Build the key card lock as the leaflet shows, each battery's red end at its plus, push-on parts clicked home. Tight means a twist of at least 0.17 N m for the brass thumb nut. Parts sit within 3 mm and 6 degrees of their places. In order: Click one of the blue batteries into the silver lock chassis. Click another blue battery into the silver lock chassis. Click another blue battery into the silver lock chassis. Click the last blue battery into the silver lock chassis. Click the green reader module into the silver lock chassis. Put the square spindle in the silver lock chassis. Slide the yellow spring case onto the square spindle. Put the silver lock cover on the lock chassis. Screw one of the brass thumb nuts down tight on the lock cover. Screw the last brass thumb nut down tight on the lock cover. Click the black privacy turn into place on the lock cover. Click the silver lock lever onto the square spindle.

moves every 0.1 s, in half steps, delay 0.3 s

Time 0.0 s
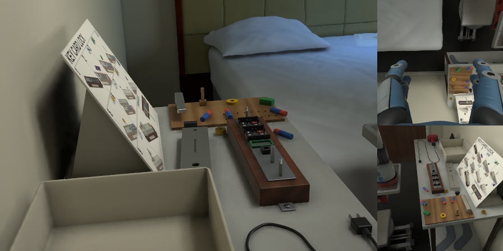C521 R589515583500600500509500400126t518426647i518574647m482574647r482426647e613441492

hold
R493496493500504500500t500504500i500496500m500496500r500504500
R483492486500512500500t500507500i500493500m500493500r500507500
R467504474501522501500t500510500i500491500m500491500r500510500
R453530463503530500500t500510500i500490500m500490500r500510500
R445550453503536500500t500508500i500490500m500490500r500510500
R444556454501538501500t500506500i500489500m500489500r500510500
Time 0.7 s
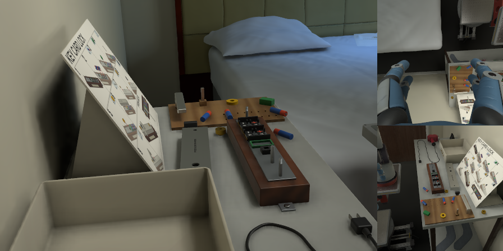C521 R586514581500600500503500400120t518432647i518568647m482568647r482432647e612441491

R447556454501538501500t500505500i500489500m500489500r500511500
R446556456501536501500t500506500i500489500m500489500r500511500
R444556454503536503500t500507500i500489500m500489500r500511500
R446556456503538503500t500508500i500489500m500489500r500511500
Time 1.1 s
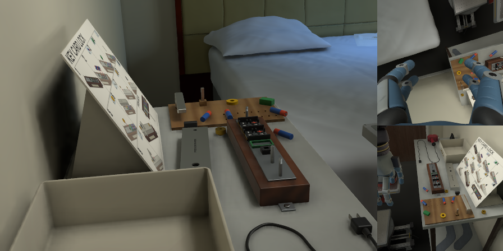C521 R575524572500600502477502403097t518442647i518555647m482555647r482445647e611440486

R447556454503538503500t500508500i500489500m500489500r500511500
R446556456501536501500t500508500i500489500m500489500r500511500
R446556456501536501500t500508500i500489500m500489500r500511500
R446558456503536503500t500508500i500495500m500495500r500505500
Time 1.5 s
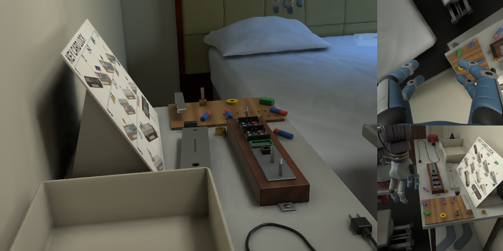C521 R563536563500600504452504412074t518451647i518542647m482542647r482458647e609440484

R447556454503536503500t500509500i500494500m500494500r500506500
R446556456501538504500t500510500
R446556456501538504500t500501499i500497499m500497499r500503499
R444558454501536504500t500514497i500479494m500479494r500521494
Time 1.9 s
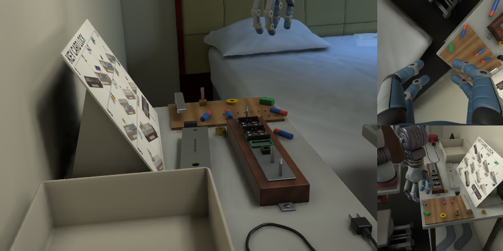C521 R552548554500600506431505428054t518461647i518532647m482532647r482468647e604440485

R445556453501536504500t500503500i500499500m500499500r500501500
R446556456501536504500t500503501
R447556457501536504500t500498501
R446558456501538504500
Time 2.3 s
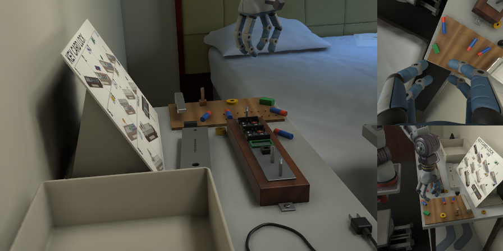C521 R540560544500600508414504449030t518473646i518519645m482519645r482481645e597442486

R448560456501536504500
R451564458503532503500
R460564467503528503500
R471562478501520504500
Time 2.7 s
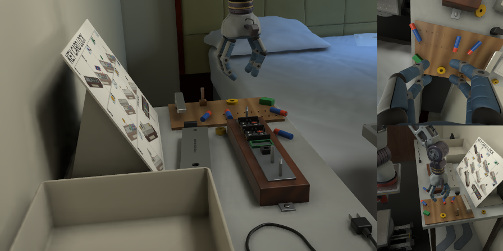C521 R528572535500600509404502473039t518472647i518527647m482527647r482473647e587445488

R484544488500510503500
R494520494
hold
hold
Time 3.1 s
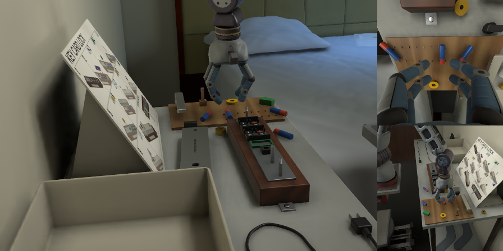C521 R521585529500599511400501491039t518472647i518527647m482527647r482473647e575451490

R500502500i500499500m500499500r500501500
R499514499t500504500i500496500m500496500r500504500
R497528497499502501500t500507500i500492500m500492500r500508500
R499532499t500510500i500490500m500490500r500510500
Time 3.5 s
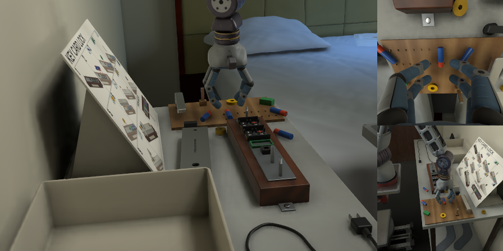C521 R520586529500599511400501491039t518472647i518527647m482527647r482473647e573452491

R500524500t500511500i500489500m500489500r500511500
R500514500t500510500i500494500m500494500r500506500
R500508500t500505500i500494500m500494500r500506500
Ri500496499m500496499r500504499
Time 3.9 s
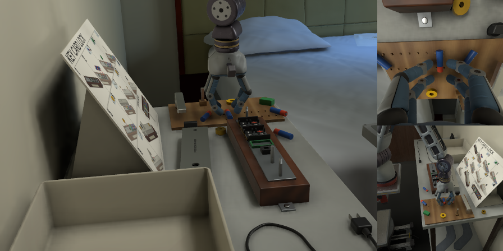C521 R520591528499599510400500492022t518481647i518519647m482519647r482481647e571454492

Rt500504498i500491497m500492497r500508497
Rt500506497i500489496m500491496r500509496
hold
Rt500507497i500490496m500495498r500505498
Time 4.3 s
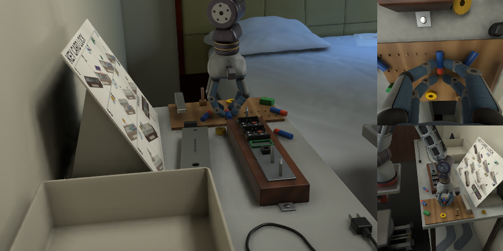C521 R520592528499599510400500492011t518487647i518514647m482512646r482488646e570455493

hold
R500498500
R501480499
R503458494
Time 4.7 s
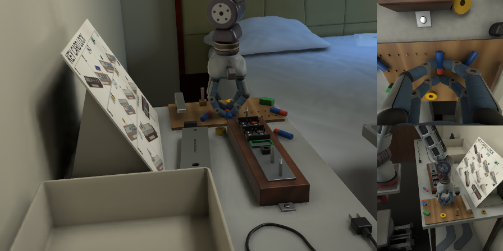C521 R520593528499599510400500492009t518488646i518512646m482506644r482494644e569455493

R507436476
R511426455
R519436429
R525454408503500500500
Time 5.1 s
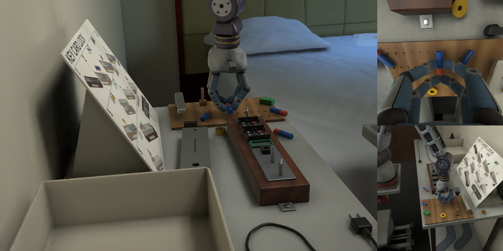C521 R520587527499599510400500492009t518488646i518512646m482506644r482494644e572453491

R529472395
R529480392
R529486392500500500500
R529490392
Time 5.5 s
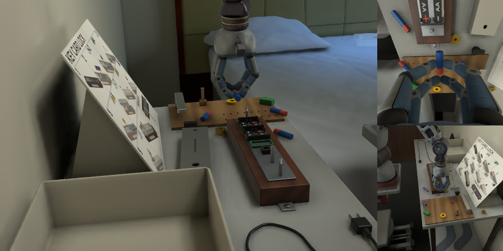C521 R524575511499599512400500492009t518488646i518512646m482506644r482494644e584445480

R528504396500500500500
R525520408
R517536436500500500500
R509542467
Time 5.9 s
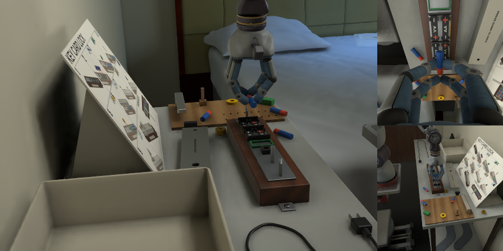C521 R530572489498599513400500492009t518488646i518512646m482506644r482494644e593441469

R504530487
R501512496
hold
hold
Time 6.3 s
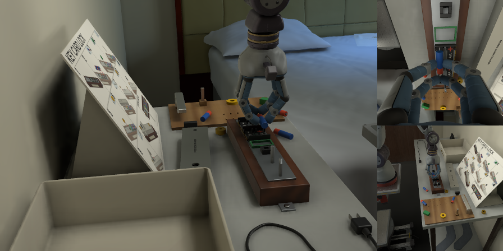C521 R533579477499599514400500492009t518488646i518512646m482506644r482494644e591441465

R499504501
R499506501
R500510500
R500510500
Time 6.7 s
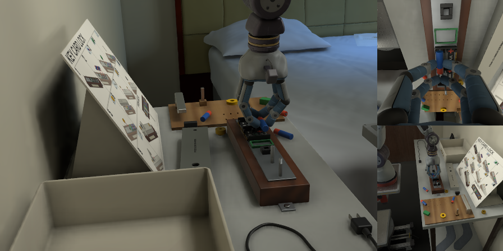C521 R533580477498599513400500492009t518488646i518512646m482506644r482494644e590441465

R500510500
R500508500
R500508500
R500506500
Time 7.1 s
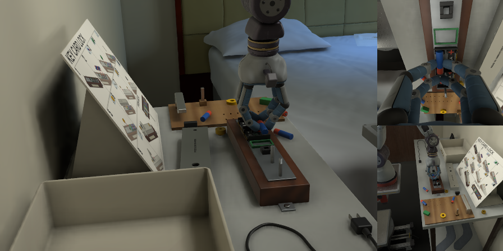C521 R533582477499599513400500492009t518488646i518512646m482506644r482494644e588442465

hold
hold
hold
R500502500t500504498i500495498m500498499r500502499
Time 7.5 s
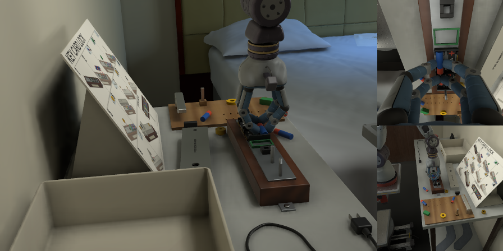C521 R533584477498599513400500492009t518488646i518512646m482506644r482494644e586443465

Rt500501500i500499500m500499500r500501500
Rt500499500i500501500m500501500r500499500
R500498500m500501500r500499500
Rt500499500i500501500m500501500r500499500
R500496500t500499500i500501500m500502500r500498500
R500488500497500500500t500495500i500505500m500505500r500495500
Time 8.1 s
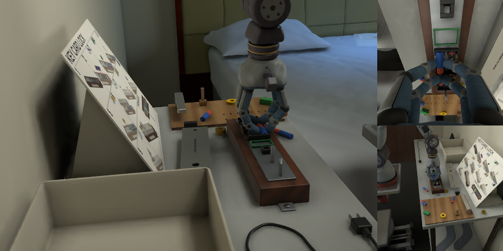C521 R533584477498599513400500492011t518487647i518514647m482507645r482493645e586443465

R499482501494500497500m500509501r500491501
R499480501496500499500i500504500m500509502r500491502
R500484500
Rt500499500m500504501r500496501
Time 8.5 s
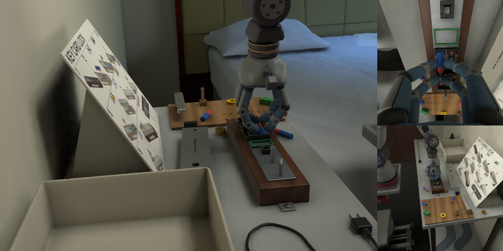C521 R533583477499599512400500492015t518484646i518515647m482509644r482491644e587442465

hold
hold
hold
Rt500503500i500497500m500497500r500503500
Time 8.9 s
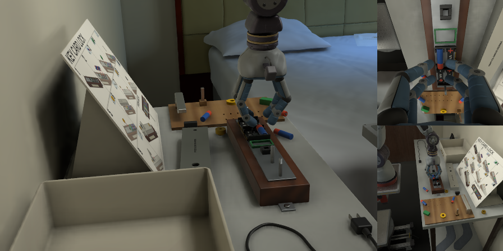C521 R533579477499599511400500492022t518481646i518519647m482518646r482482646e590441466

Rt500505500i500495500m500496500r500504500
R500502500i500495500m500496500r500504500
Rt500504500i500495500m500496500r500504500
R500504500t500504500i500495500m500496500r500504500
R500504500t500504500i500495500m500496500r500504500
R500506500t500504500i500495500m500495500r500505500
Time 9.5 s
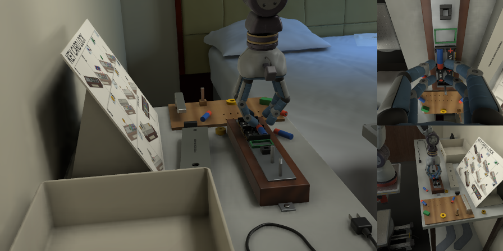C521 R533580477499599511400500492015t518485646i518515647m482516646r482484646e590441466

R500508500t500504500i500495500m500495500r500505500
R500514500t500504500i500495500m500495500r500505500
R500518500t500504500i500496500m500495500r500505500
R500522500t500501500i500498499m500499500r500501500
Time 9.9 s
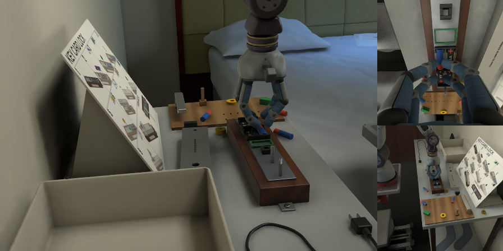C521 R533580477499599511400500492004t518490646i518510647m482511646r482489646e589442466

R501528501t500505498i500491496m500492496r500507496
R501532501
R501534501
Rm500494497
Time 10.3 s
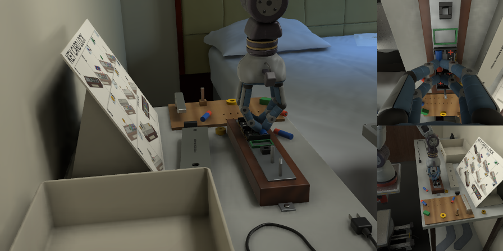C521 R533582477499599510400500492000t518492646i518507646m482507647r482493647e587442466

hold
hold
R503510500t500503499i500493498m500497498r500504498
R503488500504500499500t500494501i500504501m500507500r500494500
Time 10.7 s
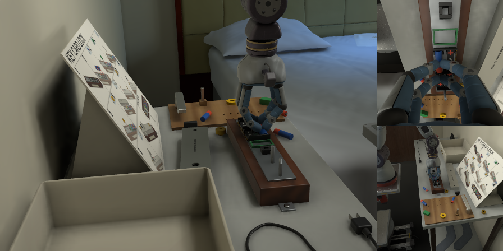C521 R533583477499600509400499491000t518492645i518507645m482506646r482494646e586443466

R504470507t500484501i500516501m500517501r500483501
R507458518501494499500t500481501i500520501m500520501r500480501
R518464548499484499500
R530480579496474499500
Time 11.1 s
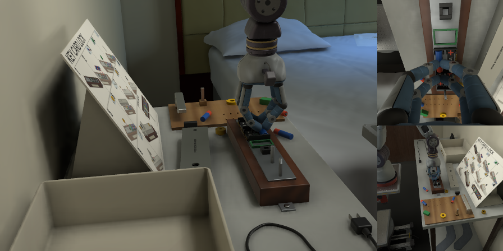C521 R533582477499600509400500491000t518492645i518507645m482507645r482493645e588442466

R537498600494468497500
R540510608494464497500
R541516610494464497500i500501500
R541518610494464497500
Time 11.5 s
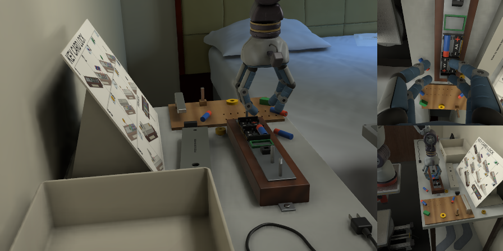C521 R537575486499600508402501481037t518473646i518526647m482526646r482474646e596440469

R539524604497464497500
R536530596497468497500
R527538570497476497500
R516540544499486499500
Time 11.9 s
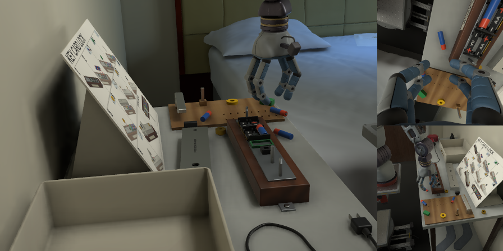C521 R546578508499600502410500456038t518473646i518527647m482527646r482473646e596441477

R506528520
hold
hold
hold
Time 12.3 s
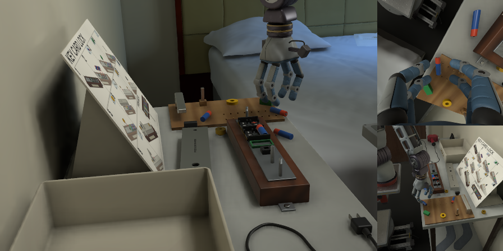C521 R552585523500600500419500441039t518473646i518527647m482527646r482473646e591444489

R500516500500498500500t500503500i500497500m500497500r500503500
R500530500t500506500i500493500m500494500r500506500
R500532500501498499500t500509500i500490500m500490500r500509500
R500524500t500511500i500489500m500489500r500511500
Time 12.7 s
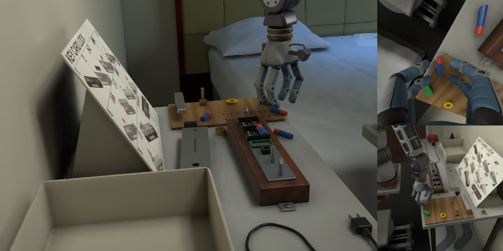C521 R552586524500600500420500441039t518473646i518527647m482527646r482473646e590445490

R500516500
R500508500t500503499i500494498m500495498r500505498
Rt501500500i500499500m500499500r500501500
Rt500503500i500497500m500497500r500502500
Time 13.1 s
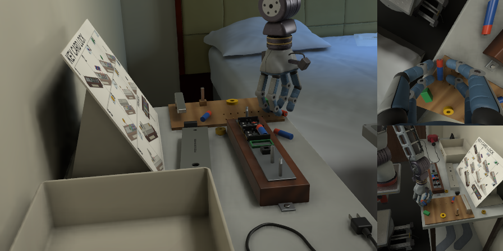C521 R552592524501600501420501439020t518482646i518518647m482518646r482481646e586447493

Ri500497501
Rt500499500i500500501m500501500r500499500
Rt500502498i500495498m500496498r500505498
Rt500506497i500490495m500491496r500510496
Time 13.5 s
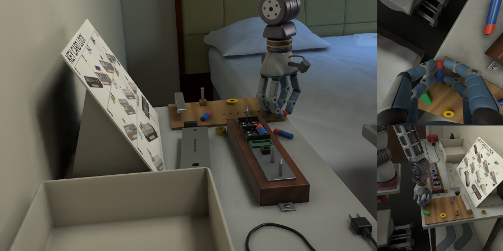C521 R552593524501600501420501439012t519486646i518514646m482514646r482485646e585448494

R500500500500504500500t500509496i500488494m500488495r500512495
R497484494500516500500t500508497i500489495
R494468489500534500500i500490496m500490496r500510496
R488464478501560501500
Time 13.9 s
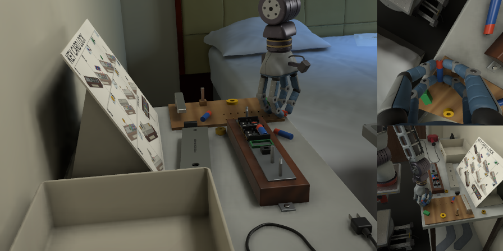C521 R552593524501600501420501439010t518486646i518512646m482513646r482487646e585448494

R484472471500580500500
R482478466500592500500
R484480468500594500500
R485482466501594501500
